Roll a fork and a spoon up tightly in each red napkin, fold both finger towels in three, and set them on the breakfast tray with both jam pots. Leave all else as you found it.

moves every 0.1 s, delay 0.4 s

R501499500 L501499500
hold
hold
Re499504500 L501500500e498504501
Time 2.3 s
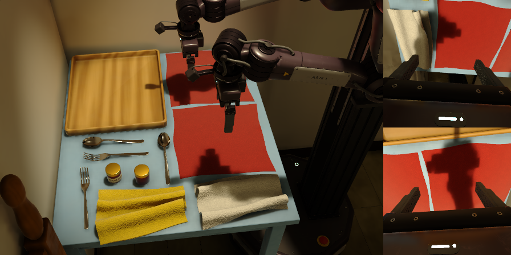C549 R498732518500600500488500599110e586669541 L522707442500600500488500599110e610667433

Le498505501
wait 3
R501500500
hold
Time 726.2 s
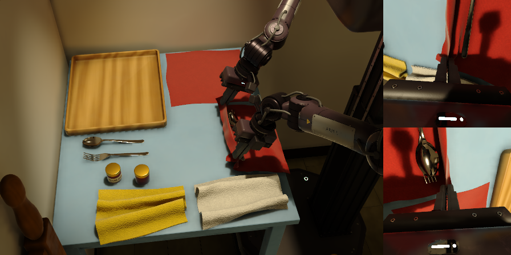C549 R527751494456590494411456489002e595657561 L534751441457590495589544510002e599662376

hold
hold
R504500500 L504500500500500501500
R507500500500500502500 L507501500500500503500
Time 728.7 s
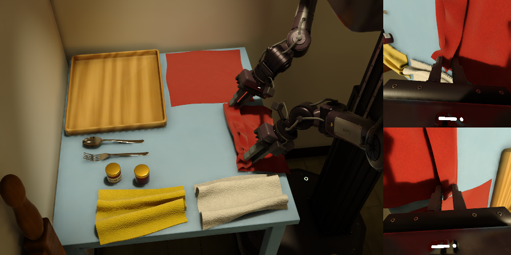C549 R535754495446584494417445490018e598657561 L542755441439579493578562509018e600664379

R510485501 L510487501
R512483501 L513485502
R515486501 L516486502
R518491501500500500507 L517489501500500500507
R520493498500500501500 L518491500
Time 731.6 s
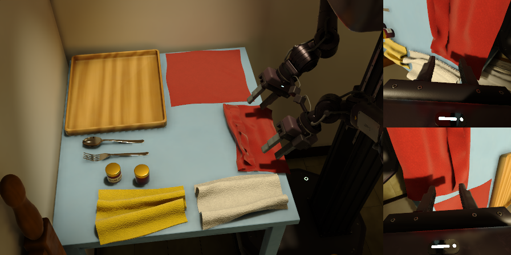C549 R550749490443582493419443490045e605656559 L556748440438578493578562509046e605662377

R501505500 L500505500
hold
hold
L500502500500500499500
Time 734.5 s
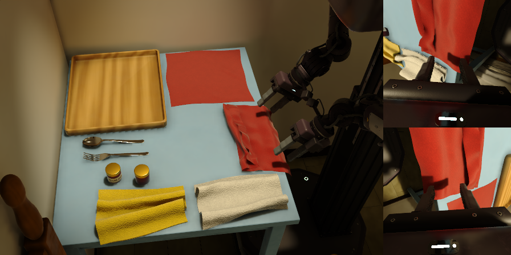C549 R561752490440580493421440491049e610656557 L567752441437577493577564509049e608664380

R521501501499500504500 L519501501499500503500
R520508501499500506500 L520507501499500504500
R514514501499500506500 L514513501500500504500
R506518500500500505500 L506517499500500504500
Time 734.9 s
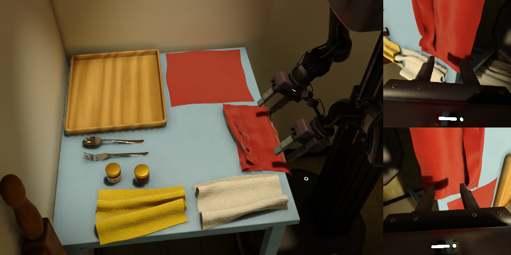C549 R560752490440580493421440491049e610656557 L567752441437577493577564509049e600664381

R500519500500500505500 L500518499500500503500
R497516499499500504500 L498516500500500502500
R498511499500500502500 L498511500
R499505500500500501500 L499505500499500501500
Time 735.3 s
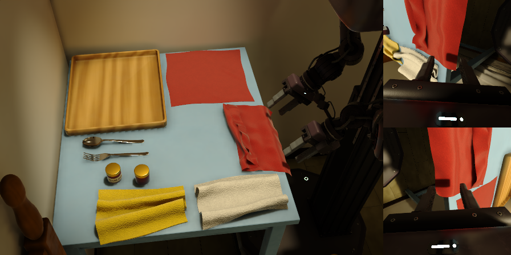C549 R568755491434575492426434491049e614656553 L574755442433574492573568509049e605666386

hold
L500500500500500500500
R500500500
L499500499
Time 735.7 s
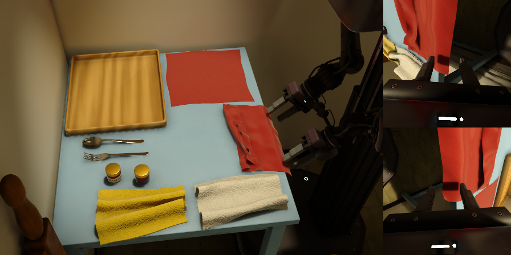C549 R568762491430571492430429492049e614659547 L574761442430571492571570508049e607667391

R497501499 L497500499
R493501499 L495500499
R491501499 L492500499
R489501499e492503501 L489500499
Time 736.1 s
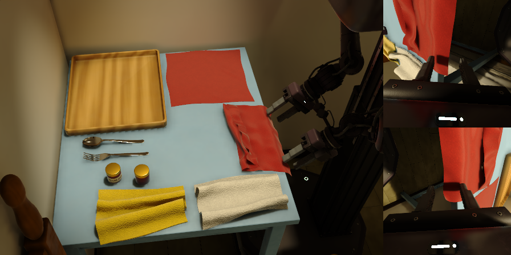C549 R568762491430571491430429492049e614660547 L574762442430571492570571508049e607667392

R488500499 L488500499
R488498499 L489499499
R492495499 L492497499
R496493499 L494495499
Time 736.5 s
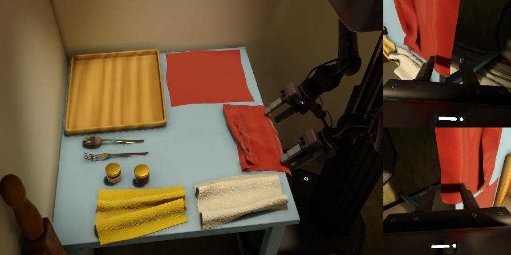C549 R566763490430571492430429492049e613660547 L572762441430571492570571508049e606667391

R499490500 L497493499
R500489500 L500491499
R501490500 L501491500
R501493500 L501492500
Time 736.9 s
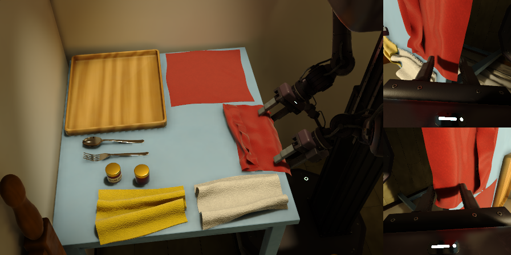C549 R561762490430571491430429492049e610661548 L567761441430571492570571508049e604667389

R501496500
hold
hold
hold
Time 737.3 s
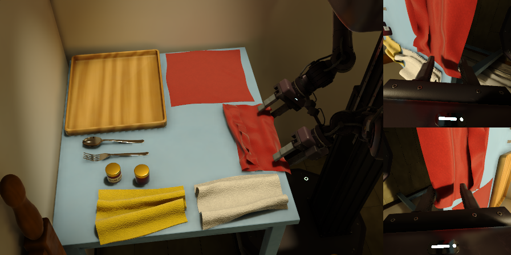C549 R560758490430571491430429492049e611659550 L566758440430571492570571508049e603666387

hold
R500500500500500500497 L500499500500500500497
hold
L500500500
R500500500500500500497
R500499500500500500497
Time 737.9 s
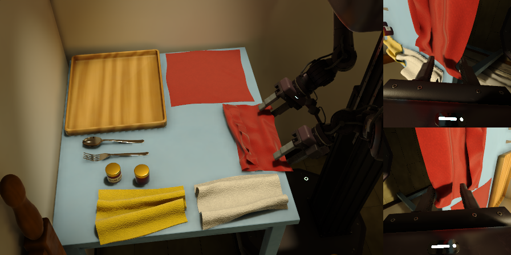C549 R560757490430571492430429492049e611659551 L566757441430571492570571508049e603666387

R500499500500500500497 L501500500500500500497
R501500500500500500497
R501500500500500500497 L500500500500500500497
R500500500500500500497
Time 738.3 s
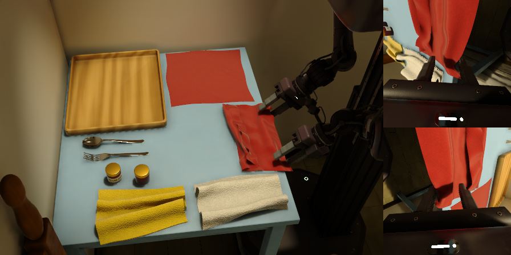C549 R560757490430571491430429492045e611659551 L566757441430571492570571508046e603666387

R500500500500500500497 L500499500500500500497
R500500500500500500497
R500500500500500500497 L500500500500500500497
R500499500500500500497
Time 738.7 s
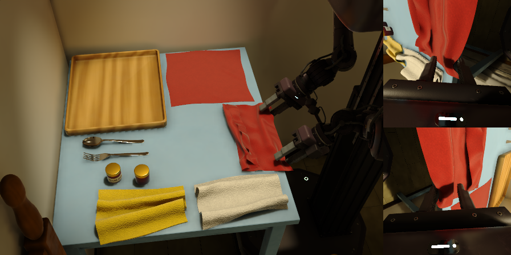C549 R560757490430571491430429492039e611659551 L566757441430571492570571508040e603666387

R500499500500500500497 L500500500500500500497
R501500500500500500497
R501500500500500500497 L501500500500500500497
R500500499500500501497
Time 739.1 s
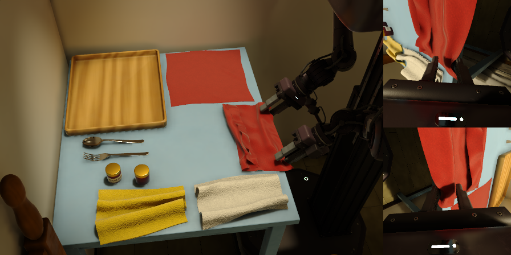C549 R560757490430571491430429492033e611659551 L566757441430571492570571508034e603666387

R500500500500500501497 L501499500500500500497
R500500500500500500497
R500499500500500500497 L500500499500500500497
R500499500500500500497
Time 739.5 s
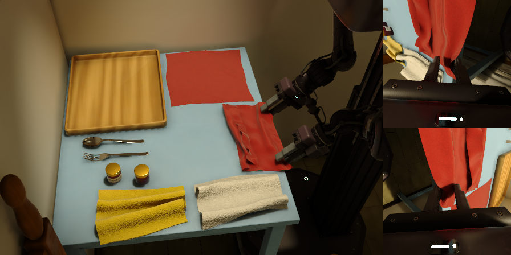C549 R560757490430571491430429492025e611659551 L566757441430571492570571508028e603666387

R501500500500500500497 L500500500500500500497
R501500500500500500497
R500500500500500500497 L500500500500500500497
R500500500500500500497
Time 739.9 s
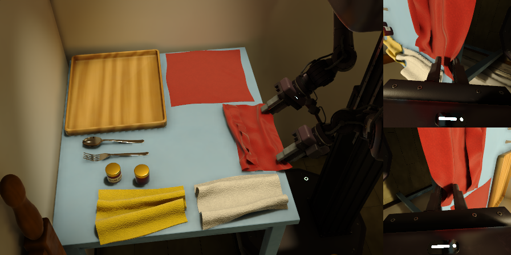C549 R560757490429570491430429492019e611659551 L566757441430571492570571508022e603666386

R500500500500500500497 L500499500500500500497
R500499500500500500497
R500499500500500500497 L500500500500500500497
R501500500500500500497
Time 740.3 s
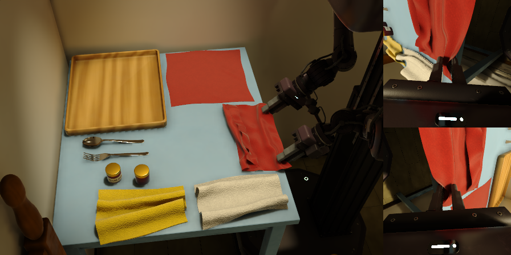C549 R560757490430570491430429492013e611659551 L566757441430571492570571508016e603666386

L501500500500500500497
R500500500500500500497
L500500500500500500497
hold
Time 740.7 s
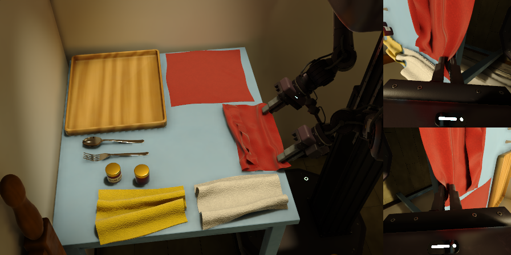C549 R560757490430570491430429492005e611659551 L566757441430571492570571508010e603666386

hold
hold
R501500500500500500506 L501499500
L501499500500500500506
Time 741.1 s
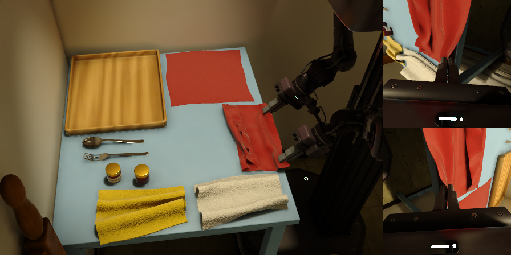C549 R560757490430571491430429492002e611659551 L566757441430571492570571508002e603666386

hold
R500499499
hold
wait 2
L500500500
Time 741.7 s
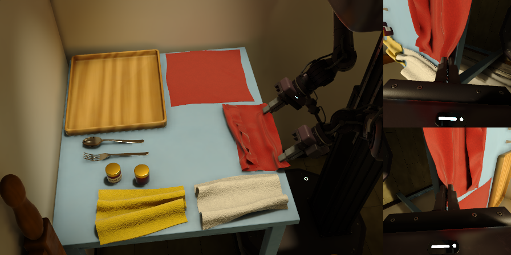C549 R561757490430571491430429492002e611659551 L566757441430571492570571508002e603666386

hold
hold
hold
hold
hold
L500500500
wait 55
R500495500501500498500 L500495500500500499500
R500489500501500496500 L500488500501500497500e502496489
R499483500501500494500 L498483500501500493500e503493482
R497479500501500491500 L497480500501500490500
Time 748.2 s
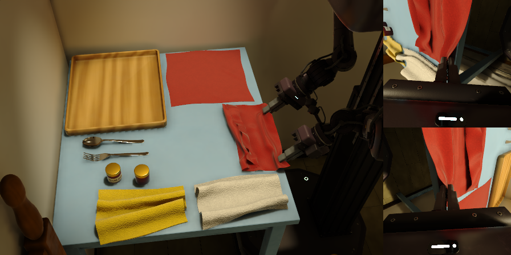C549 R560757490430571491430429492002e611659551 L566757441430571492570571508002e603666386

R494478500501500487500 L494479500502500487500
R491479500502500484500 L491479500502500485500
R488481500502500483500 L488480500502500483500
R486483500502500483500 L486483501502500483500
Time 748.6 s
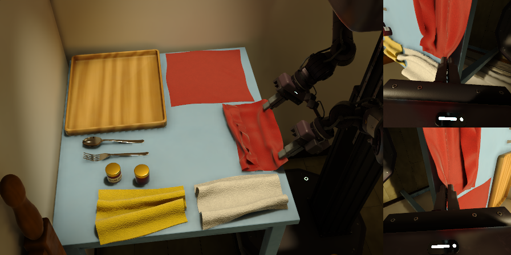C549 R560751490435576492425435491002e611657555 L566751441436576492576565509002e604664382

R483485499501500484500 L483485501502500484500
R482487499501500485500 L482486501502500486500
R483490499502500487500 L483490500502500487500
R484494499502500488500 L483494500502500488500
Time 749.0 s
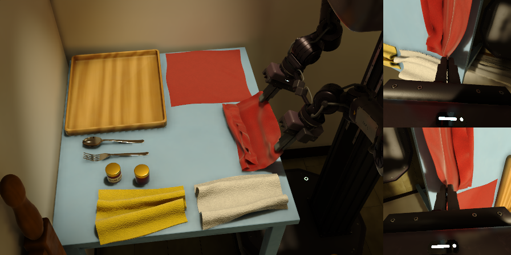C549 R556743490452588494413452490002e607653562 L562743441452588494587548510002e600659371

R483496499501500487500 L482496499502500487500
R480498500502500486500 L479498497501500486500
R479499501502500486500 L478500496501500486500
R477500500502500486500 L477501496501500486500
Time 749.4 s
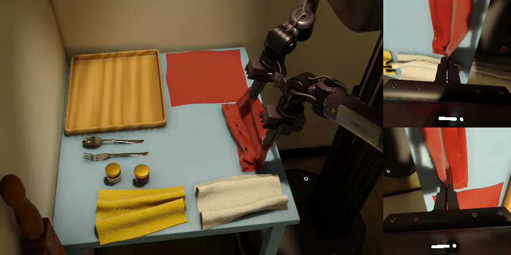C549 R547738489475597497404475489002e604654563 L553737441475597497596525512002e607657367

R478503499502500487500 L478503497501500487500
R478508499502500488500 L478507498501500488500
R479511499501500489500 L479511499501500489500
R481513499501500490500 L481513500501499490500
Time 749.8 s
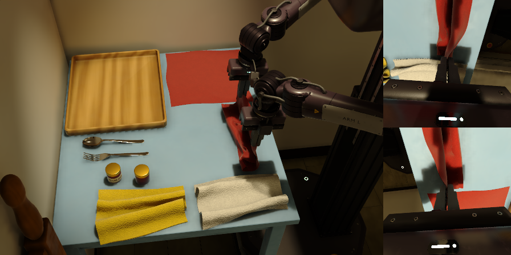C549 R540737489493600499401493488002e612661544 L545737441493600499599507512002e621664389

R484515499501500491500 L483515500501500492500
R486517500501500492500 L486517499501500493500
R489517499501500494500 L489516499501500494500
R492514500501500496500 L492514500501500495500
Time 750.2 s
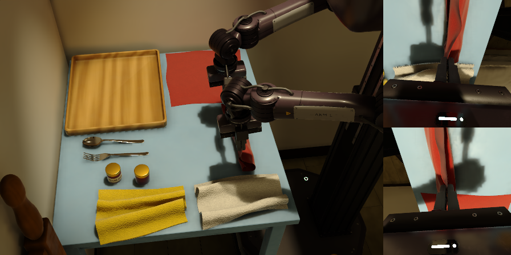C549 R529741489514599501402514488002e604667525 L535741440515599502598485511002e612669409

R496509500500500497500 L495509501
L499504500500500499500
R501500500
hold
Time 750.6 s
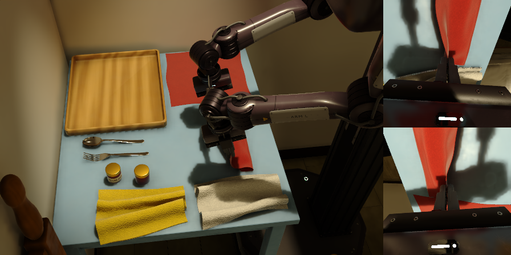C549 R523749488526597503404526489002e591669517 L528748439526597503596474511002e599669415

hold
hold
hold
R499500500 L499501500
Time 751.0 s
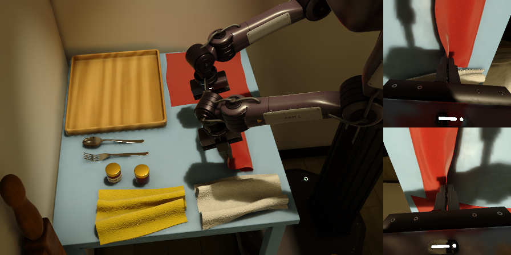C549 R522750488528596503405528489002e588669516 L527750440528596503595472511002e595669416

R496502500501500498500 L498502500500500499500
R494504500501500497500 L497504500
R492505499500500496500 L496506500500500498500
R493506499500500496500 L497507500500500498500
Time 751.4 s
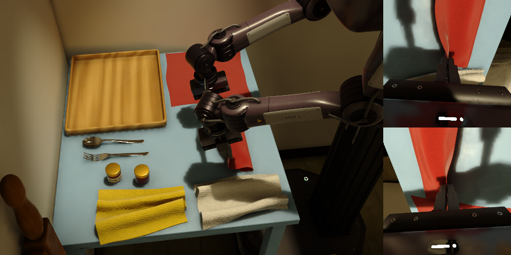C549 R522750489527596503405528489002e588669516 L527750440528596503595472511002e595669416

R494507499501500496500 L497507500500500498500
R496507499501500496500 L499508499501500498500
R496507499500500496500 L499508499501500498500
R497507500500500496500 L500506499500500498500
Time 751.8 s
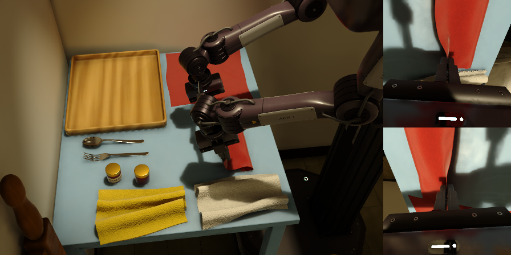C549 R518753488532595504406533489002e582669514 L526753440530595503595470511002e591668416

R499505500 L500504500
R500502500501500499500
hold
hold
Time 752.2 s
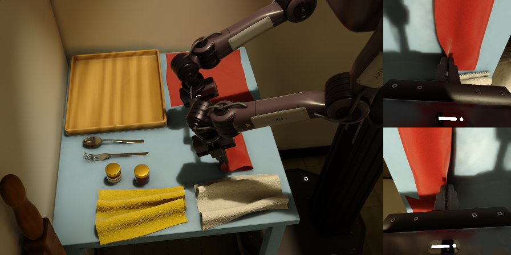C549 R516756488539592504408539489002e574668512 L525757439533594504594467511002e587667417

L501500500
hold
hold
hold
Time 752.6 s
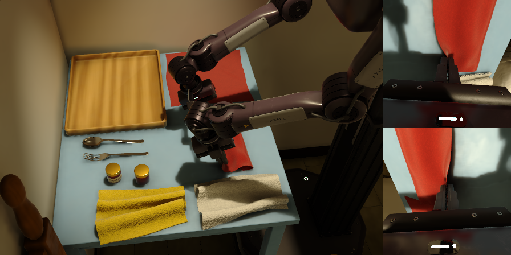C549 R516757488540591505409541489002e571667511 L525757439534594504594466511002e585667417

R501499500500500500514 L501499500500500500514
hold
hold
hold
hold
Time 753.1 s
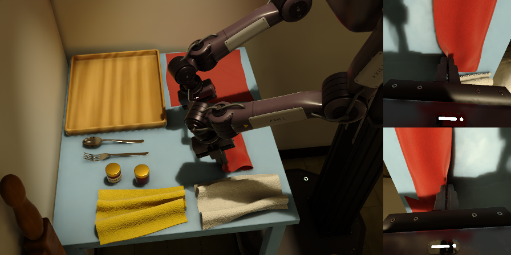C549 R516757488540591505409541489002e571667511 L524758439534594504593466511002e585667417

hold
hold
hold
hold
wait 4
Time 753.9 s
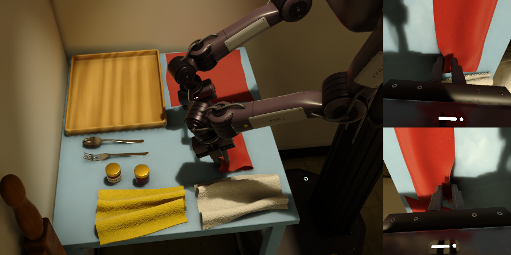C549 R516757488540591505409541489016e570667511 L524758439534594504593466511016e585667417

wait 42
L502499499
hold
hold
R499499500 L499499500
R492499500 L492499499
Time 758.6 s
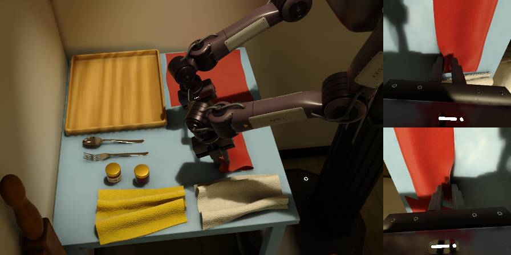C549 R516757488540591505409541489016e571667511 L524758439534594504593466511016e585667417

R484498500499500501506 L484498498500500500506
R482493501499500503500 L482493497500500502500
R485487503500500505522 L486487496500500504521
R493478505499500509500 L494478495499500508500
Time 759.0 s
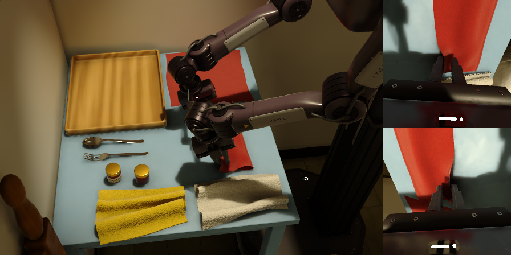C549 R516757488540591505409541489016e570667511 L525757439534594504593466511016e585667417

R503471507498500513536 L503471496498500511522
R515471509498500514500 L515470497498500512500
R524475509499500513518 L524474499499500511508
R528483509499500512500 L528483500499500510500
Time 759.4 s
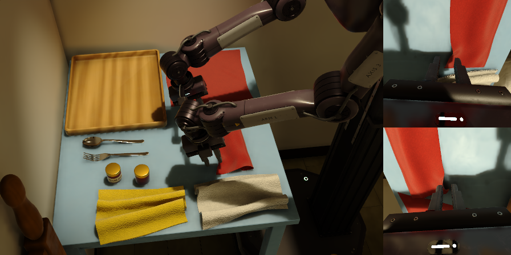C549 R507753489535594504407535489023e567666512 L517754438530595504595470511034e581666417

R528491507499500510509 L528491500499500509506
R529499506499500509500 L529498501499500507500
R528503505499500508503 L529503502500500506500
R525505505499500505500 L525506501500500504500
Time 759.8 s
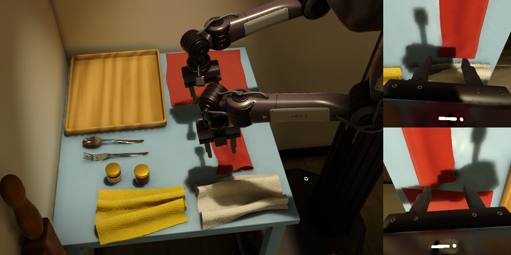C549 R514742493515599502402515488063e587669518 L524741437513599501599487512057e599669412

R519506504499500503500 L519506501500500503500
R510504501 L510504501
R503501500500500501500 L504501500500500500503
hold
